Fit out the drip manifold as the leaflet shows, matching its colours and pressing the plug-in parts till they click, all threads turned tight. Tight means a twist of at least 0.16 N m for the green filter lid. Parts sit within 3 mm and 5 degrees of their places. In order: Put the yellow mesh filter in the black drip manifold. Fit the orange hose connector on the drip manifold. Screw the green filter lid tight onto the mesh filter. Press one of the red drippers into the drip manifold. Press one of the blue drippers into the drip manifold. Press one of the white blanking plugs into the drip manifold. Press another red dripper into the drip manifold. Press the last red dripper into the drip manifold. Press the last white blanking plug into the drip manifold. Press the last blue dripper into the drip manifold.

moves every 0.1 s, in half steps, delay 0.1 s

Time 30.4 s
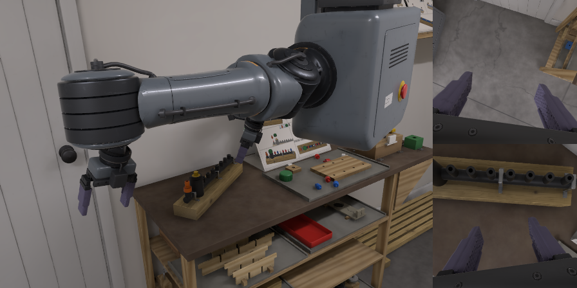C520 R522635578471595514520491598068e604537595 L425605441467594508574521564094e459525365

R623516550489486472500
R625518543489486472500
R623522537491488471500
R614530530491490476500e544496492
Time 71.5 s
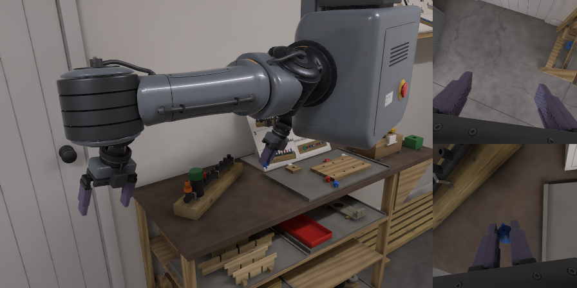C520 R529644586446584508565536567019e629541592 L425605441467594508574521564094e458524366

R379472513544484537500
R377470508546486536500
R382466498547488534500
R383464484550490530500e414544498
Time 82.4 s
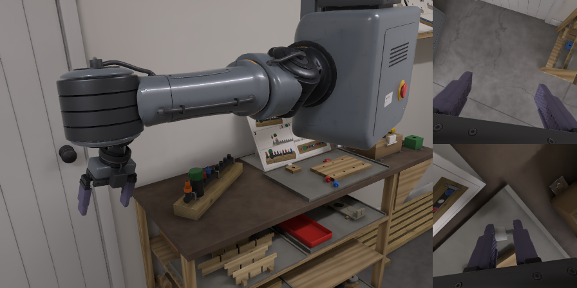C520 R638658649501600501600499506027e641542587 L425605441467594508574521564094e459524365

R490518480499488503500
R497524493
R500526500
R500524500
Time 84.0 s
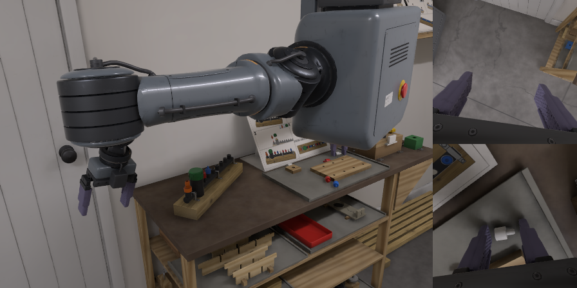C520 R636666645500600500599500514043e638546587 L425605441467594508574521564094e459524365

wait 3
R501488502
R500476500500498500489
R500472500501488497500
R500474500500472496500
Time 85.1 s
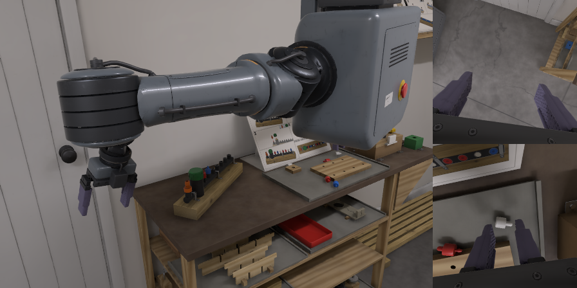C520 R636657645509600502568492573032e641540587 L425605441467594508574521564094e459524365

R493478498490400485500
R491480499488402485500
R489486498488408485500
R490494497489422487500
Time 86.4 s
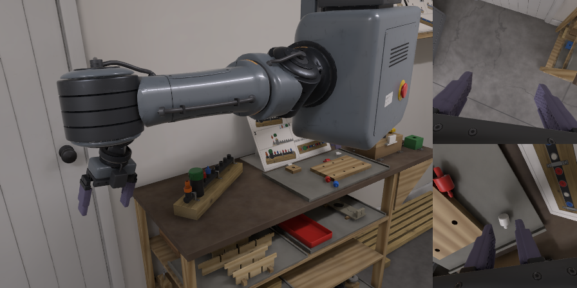C520 R633657645521598503486500599032e636540590 L425605441467594508574521564094e459524365

R497540499
R500536500
R500526500
R500512500
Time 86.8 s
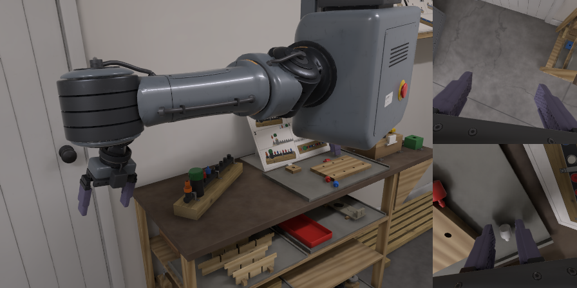C520 R633665645521598503486500599032e631545590 L425605441467594508574521564094e459524365

R500504500
hold
R500500500502500499476
hold
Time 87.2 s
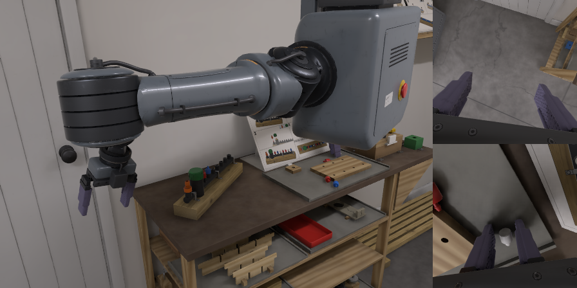C520 R633666645521598504486499599032e631545590 L425605441467594508574521564094e459524365

hold
hold
hold
hold
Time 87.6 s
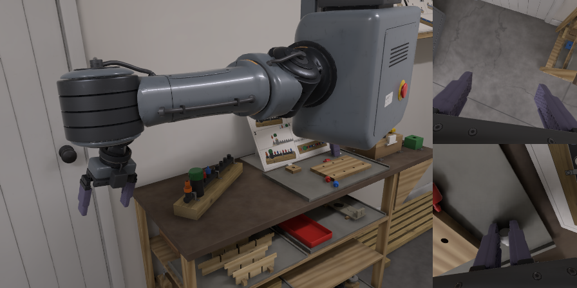C520 R633666645521598504486499599016e631545590 L425605441467594508574521564094e459524365

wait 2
R500488500
R500474500
R494460500501500502500
R480452497501500504500
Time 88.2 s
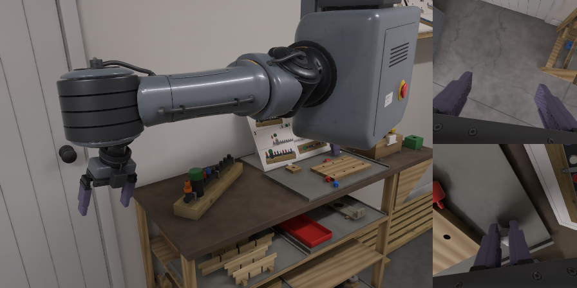C520 R633662645521598504486499599016e635542590 L425605441467594508574521564094e459524365

R444454493504504509500
R410460489509508518500
R387468485514510525500
R379474479516512530500
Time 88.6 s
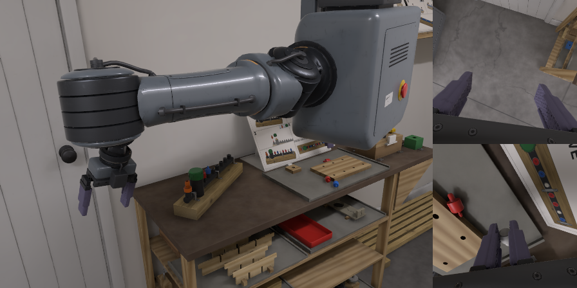C520 R615652643509599510491490599016e642537587 L425605441467594508574521564094e459524365

R376478476517514534500
R376478472518514536500
R377480467516514537500
R378480465514512537500
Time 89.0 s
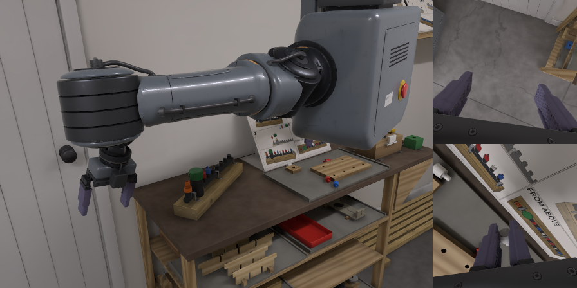C520 R591647638488597522504478598016e647536585 L425605441467594508574521564094e459524365

R378480460512512538500
R379480458510512539500
R381480455510512539500
R382480453511510541500e474510512
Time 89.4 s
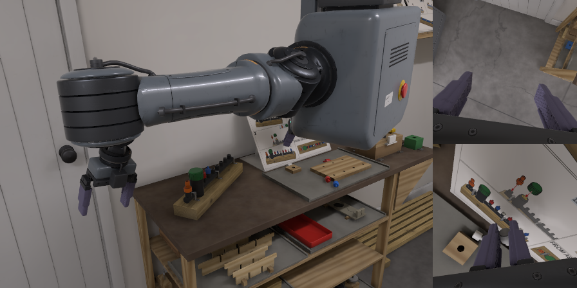C520 R564643629464587533520473594016e646537585 L425605441467594508574521564094e458524366

R385480449511510541500
R385478445508510540500
R388478442507508540500
R389478439507506540500
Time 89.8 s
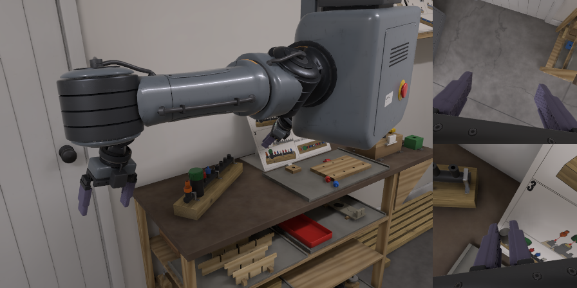C520 R536637616441568543537476590016e637541589 L425605441467594508574521564094e458524366

R393478438505506541500e431544515
R394478433505506541500e421550512
R397480430505504541500e412562505
R400482428505504541500e407570497
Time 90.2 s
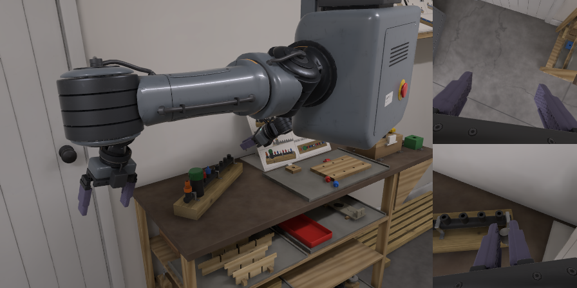C520 R515633604427549547546485587016e621552591 L425605441467594508574521564094e458524366

R403484425503504542500
R407488422504502539500
R419504428502500529500
R438518442503500518500
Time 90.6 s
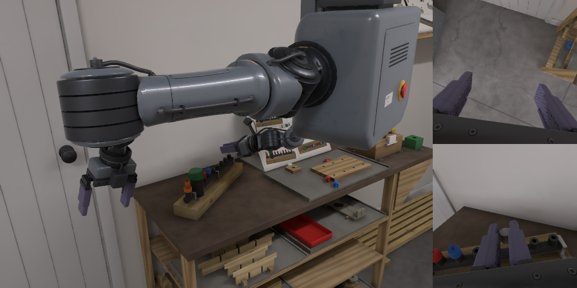C520 R492631585416524549550498586016e601569586 L425605441467594508574521564094e458524366

R466526468501500508500
R489528487e477520485
R499518498e489506493
hold
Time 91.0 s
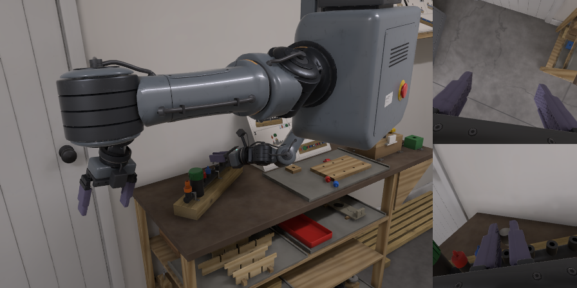C520 R488636581416521549550500586016e594575582 L425605441467594508574521564094e458524366

R500500500500500500500
hold
R500500500
R497506497
R495514491
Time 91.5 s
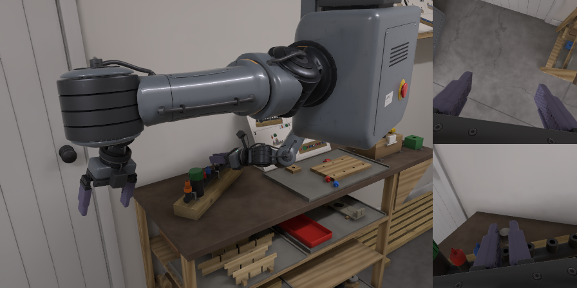C520 R488636581416521549550500586016e594576581 L425605441467594508574521564094e459524365

R497522493
R500526496
R500522500
R500520500
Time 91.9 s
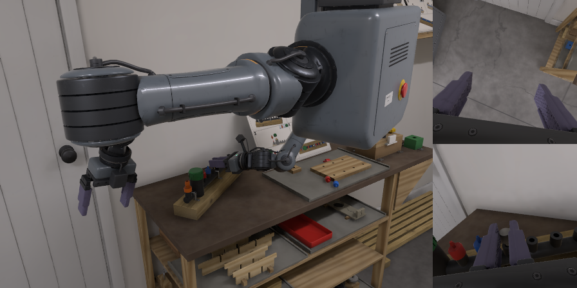C520 R487641580415520549550500586016e593579579 L425605441467594508574521564094e458524366

R502522499
R504524499
R506528498
R506524498
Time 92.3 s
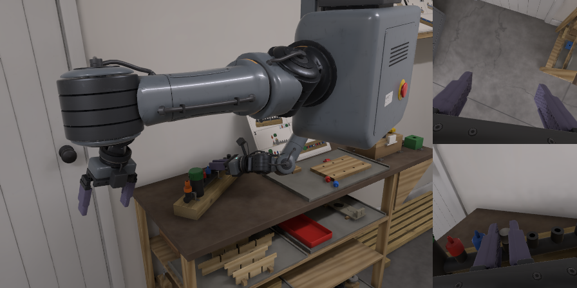C520 R487643580415518549550500586016e592581577 L425605441467594508574521564094e458524366

R506526498
R506524498
R504514499
R500504500
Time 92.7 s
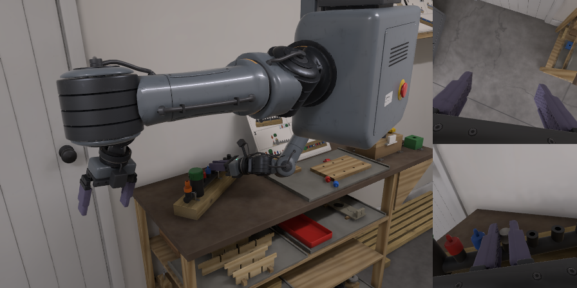C520 R487643580415518550550500586016e592581577 L425605441467594508574521564094e458524365

R500500500
hold
hold
hold
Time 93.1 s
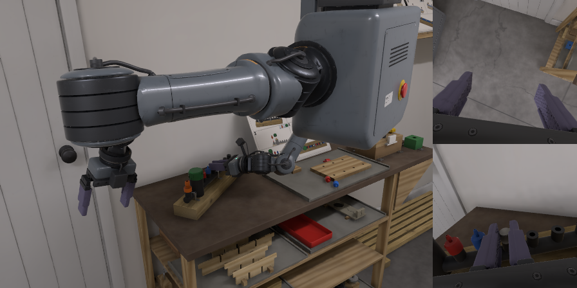C520 R487643580415521549550500586016e592580578 L425605441467594508574521564094e459524365

R502500499500500500510
R502500499500500500509
hold
hold
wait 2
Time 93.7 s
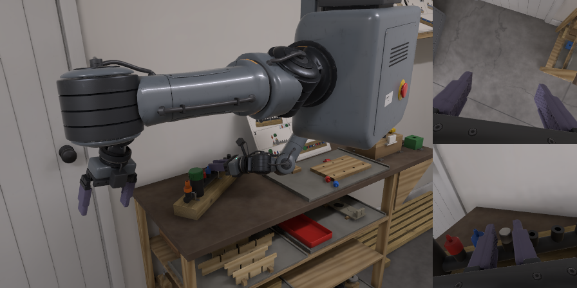C520 R487643580415521549550500586025e593580578 L425605441467594508574521564094e459524365

hold
hold
R506492498
R512482493500500500520
R520476490e509484514
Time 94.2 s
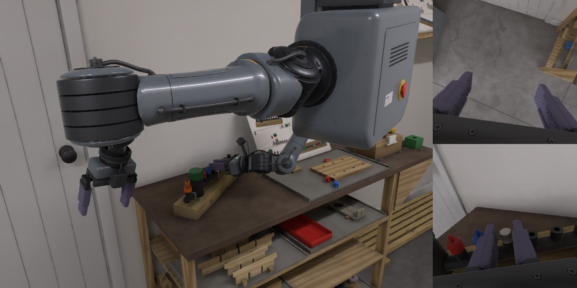C520 R489641579416521549550500586025e594579579 L425605441467594508574521564094e459524365

R524472489498500501500
R532470501490502502500
R545472513478504500500
R564486534457512499500
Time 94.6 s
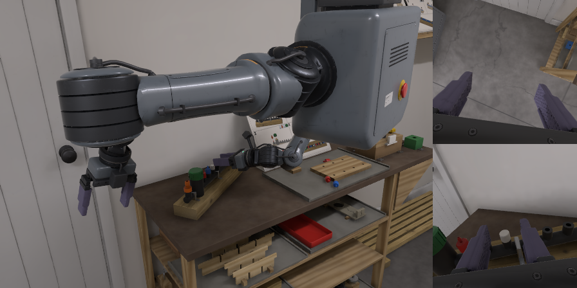C520 R498634580417527549553511584045e601573584 L425605441467594508574521564094e459524365

R581502551438518500500
R593512553427524500500
R600518544422532497500e608420515
R606520531424538497500e599426503
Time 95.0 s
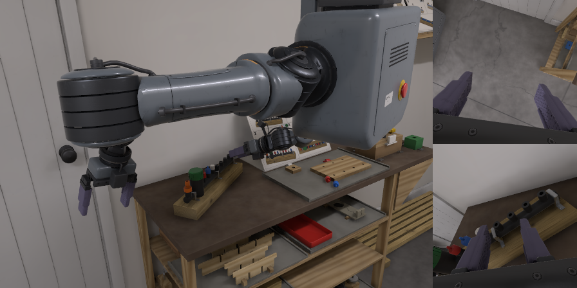C520 R516636589425550544566546560045e624558589 L425605441467594508574521564094e459524365

R609518523428542495500e592432493
R612520513431546492500
R612518507432550489500
R615518499436554488500
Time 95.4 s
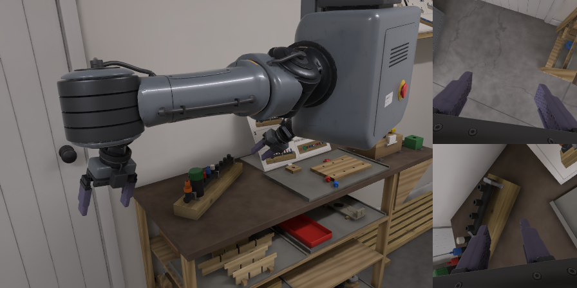C520 R543641592445576533580560497045e642544586 L425605441467594508574521564094e459524365

R615518493439558486500
R615518487445562484500
R614516480448566481500
R613516477453568477500
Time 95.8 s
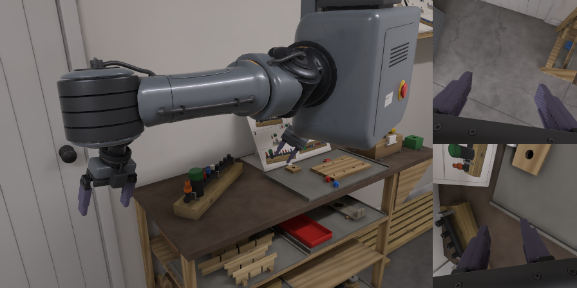C520 R569644589468593519570537439045e653537581 L425605441467594508574521564094e459524365

R612518473459568475500
R610522469464570473500
R609526465468570471500
R593532469476556475500
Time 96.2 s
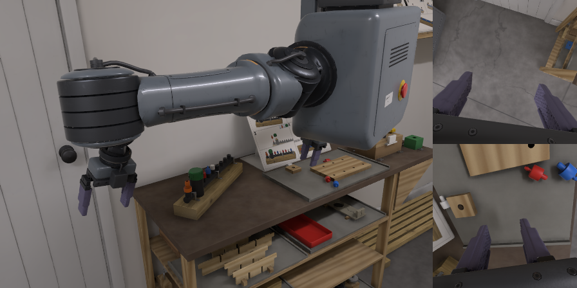C520 R592649582493600505533507406045e657534578 L425605441467594508574521564094e459524365

R575538472484540480500
R544540481492522490500
R514532492499506496500
R503518501
